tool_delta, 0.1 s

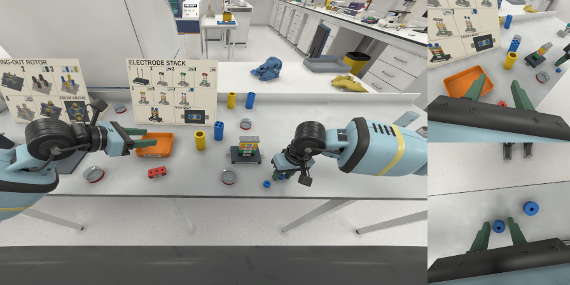R 252 483 256, 0 100 0, -99 0 -12, 38. L -218 340 323, 58 57 57, 70 0 -71, 56. Base. Head 0 49. Camera 498, 0 75 66, 100 0 0

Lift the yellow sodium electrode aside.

R500500495500500500500 L500500500 B500500500
